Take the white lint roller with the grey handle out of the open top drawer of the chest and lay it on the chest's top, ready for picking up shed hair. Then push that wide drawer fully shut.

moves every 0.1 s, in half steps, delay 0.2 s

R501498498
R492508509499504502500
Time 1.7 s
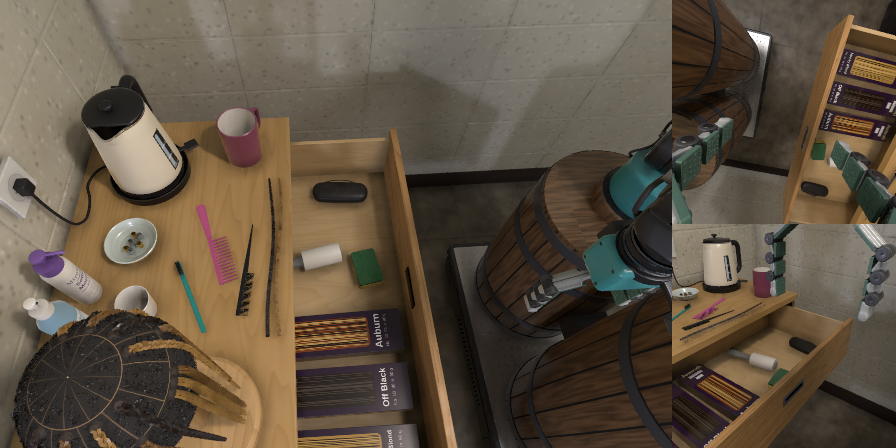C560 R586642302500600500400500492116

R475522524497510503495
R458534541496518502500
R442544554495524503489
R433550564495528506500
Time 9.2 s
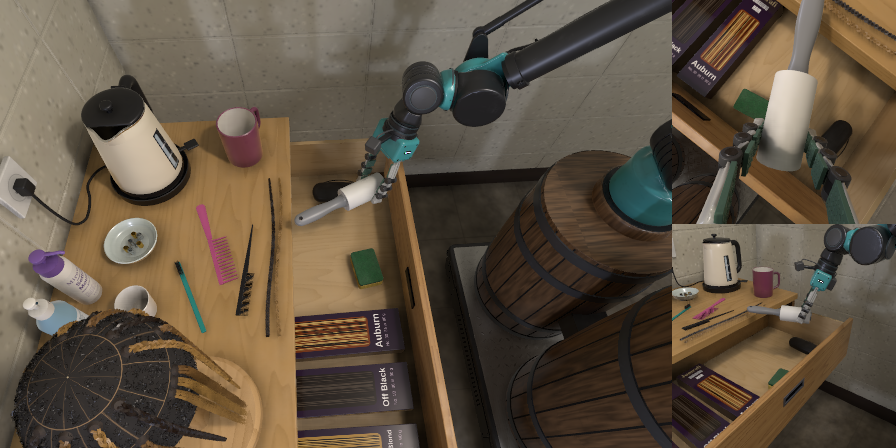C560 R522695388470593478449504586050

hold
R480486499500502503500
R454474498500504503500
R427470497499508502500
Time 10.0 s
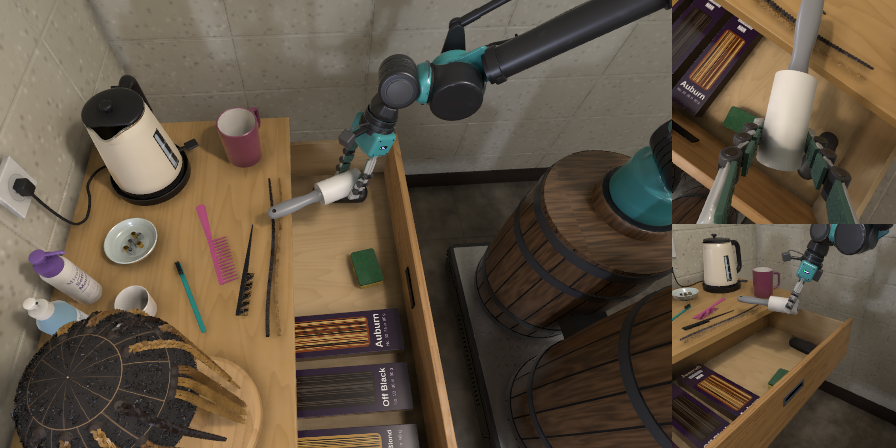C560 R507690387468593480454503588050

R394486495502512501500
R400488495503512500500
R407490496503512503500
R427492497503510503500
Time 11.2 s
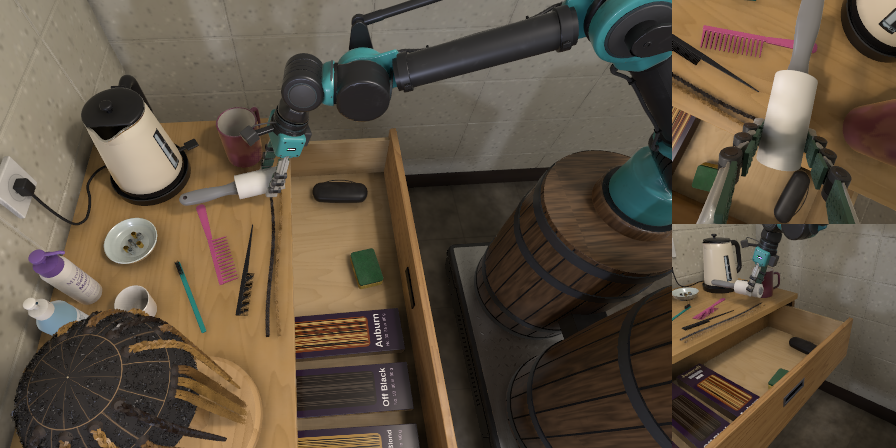C560 R466686386466593488469501595050

R437524497502508501500
R453530497
R471532497500504503500
R487528500
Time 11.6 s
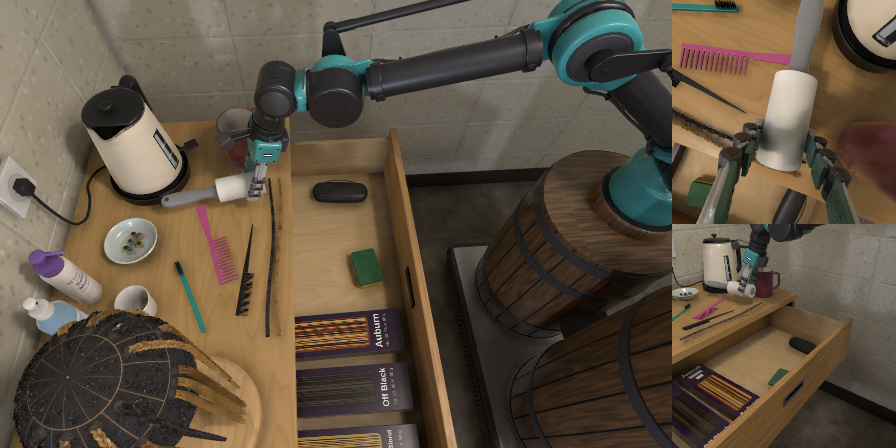C560 R454689385468594491474500596050

R496524499
R498518499500500500500
R501512498500500500523
R503504500
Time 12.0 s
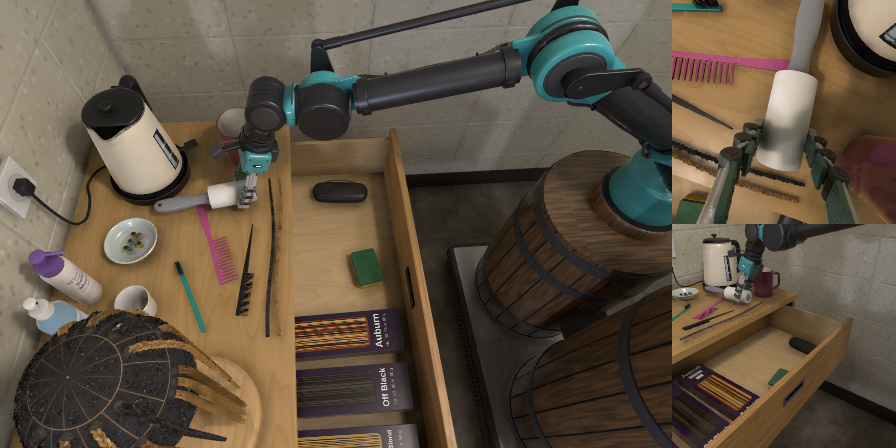C560 R450696385466594491475500597050

R503498500
hold
hold
hold
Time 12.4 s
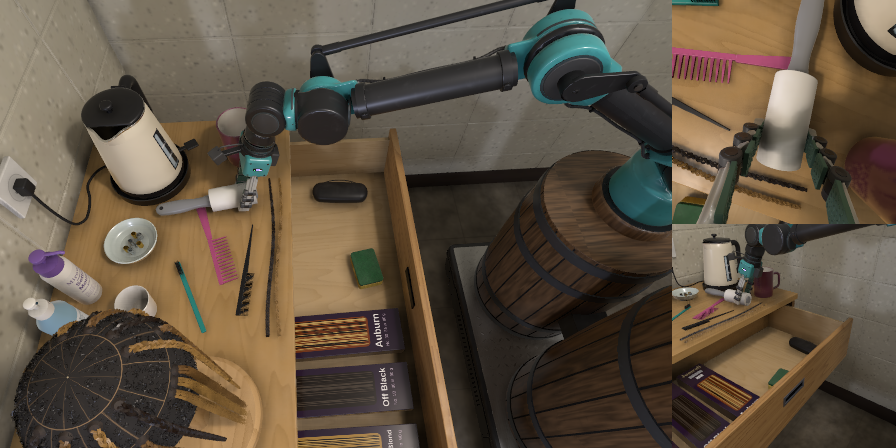C560 R450699385467594491475500597050

hold
hold
hold
hold
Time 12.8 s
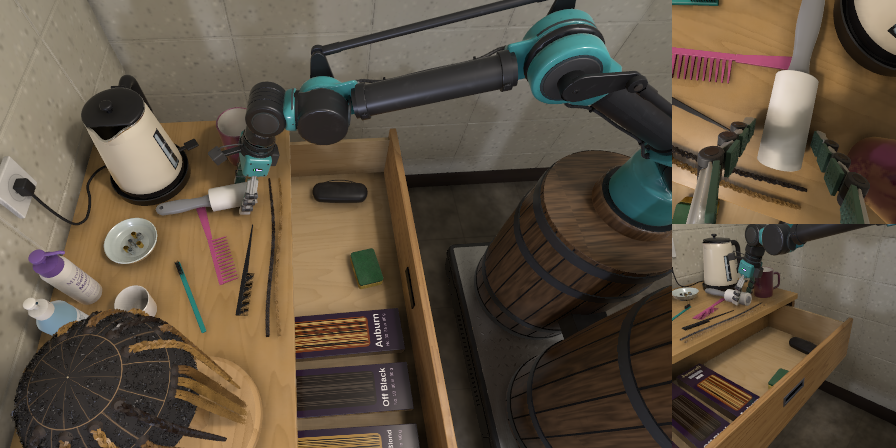C560 R450699385467594491475500597073

hold
hold
R506474499
R513448500
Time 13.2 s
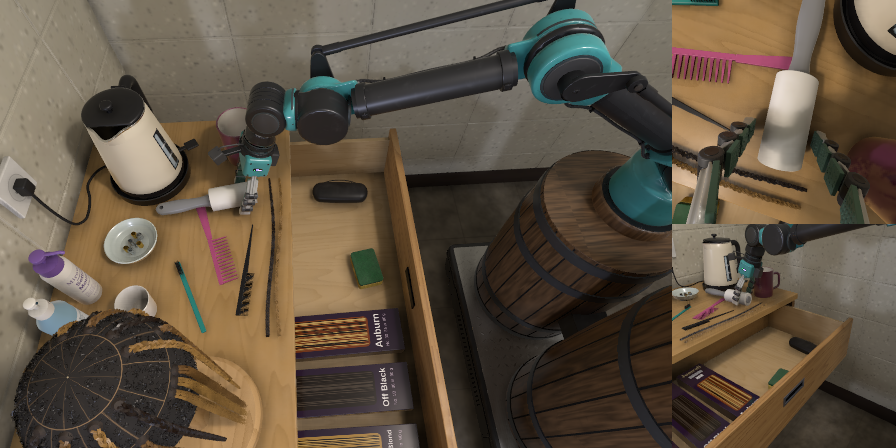C560 R450699385467594491475500597073

R530426504501500498500
R549416507
R568418509
R582426511503500500483
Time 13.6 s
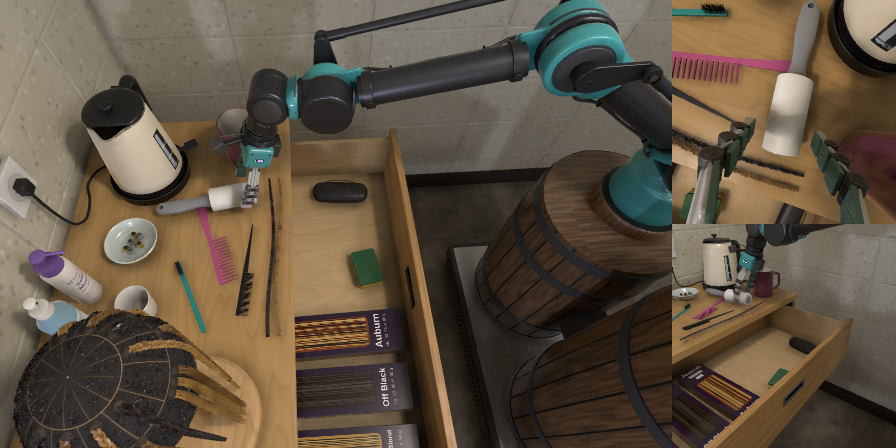C560 R453689385467594492475500597073

R593440510
R600452508501500498464
R606466507
R608478504501500496460
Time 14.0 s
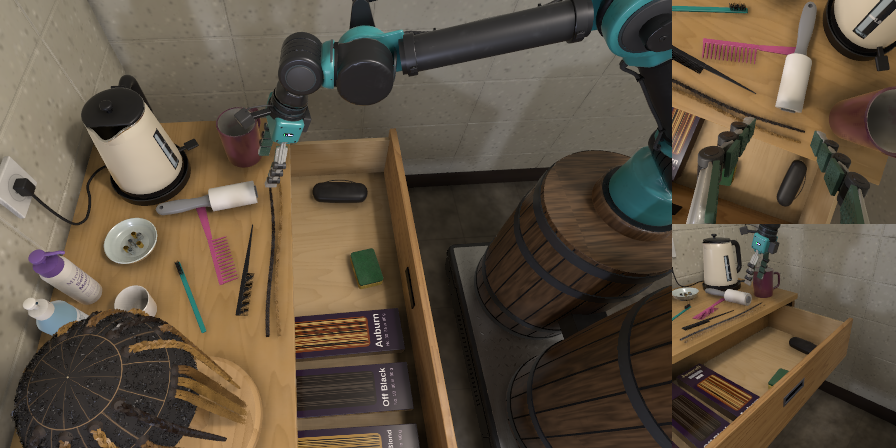C560 R470674388467594493475499597073

R610490503502500494463
R611500501501500496460
R611512498501500496472
R609522497
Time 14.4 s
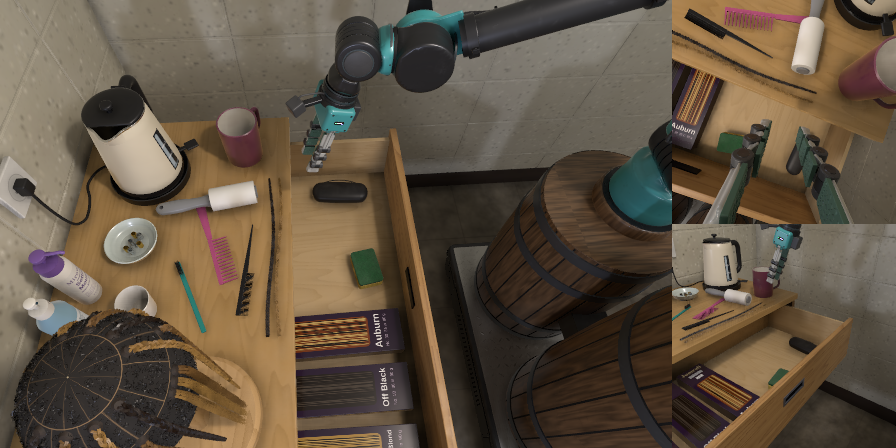C560 R493669389469595494476498597027

R608530496501500496500
R606536495499500494500
R602542494
R597550493499500494500
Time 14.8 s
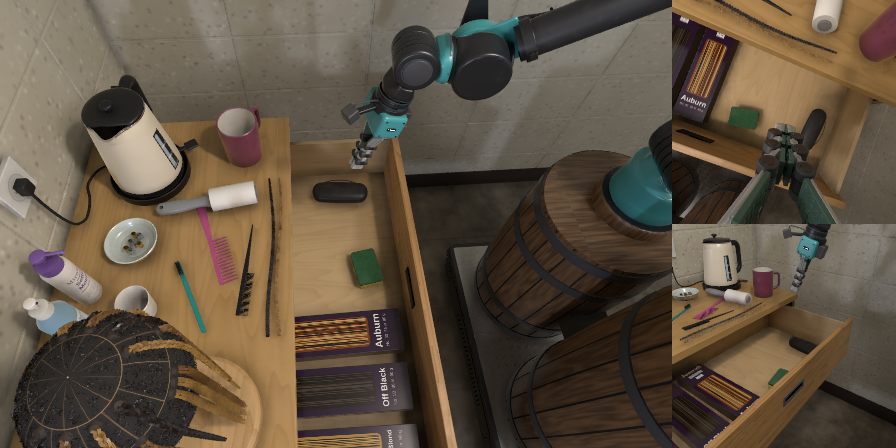C560 R520675389470595494476498597000

R594556493
R590562492
R585568492500500497500
R576574493501500496500
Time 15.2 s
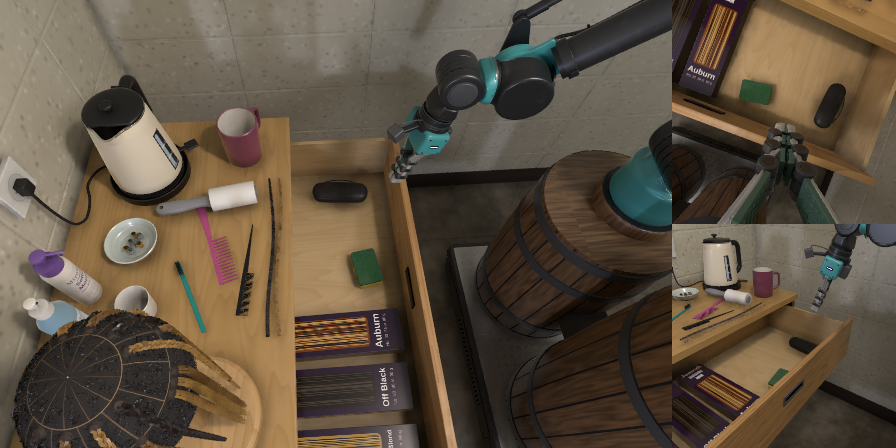C560 R540687387472596494476499597000

R566584493
R555590491498500496500
R532586493
R508578494
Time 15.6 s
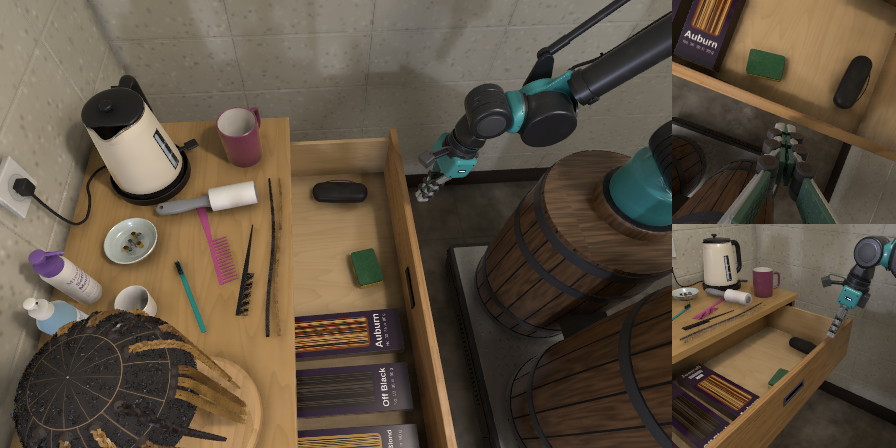C560 R555702386473596494476499597000

R485558493
R471536494
R467516496
R467504496
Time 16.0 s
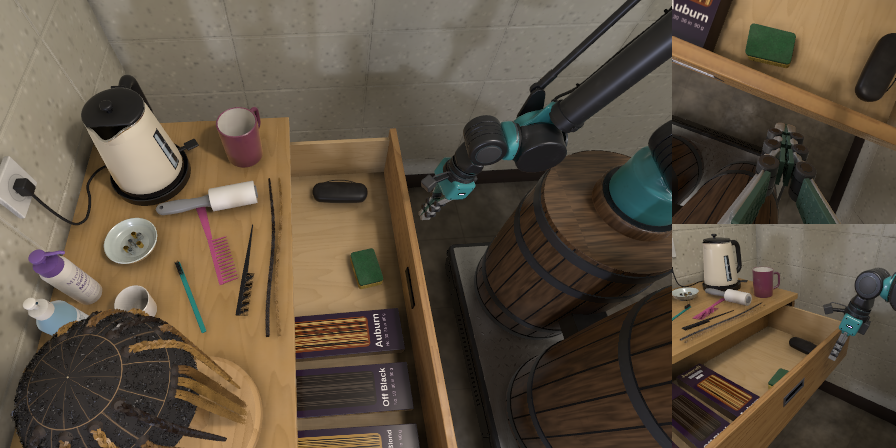C560 R557720385474596493476500597000

R463498495
R447498495501500506500
R420498493498500512500
R403498492496498517500
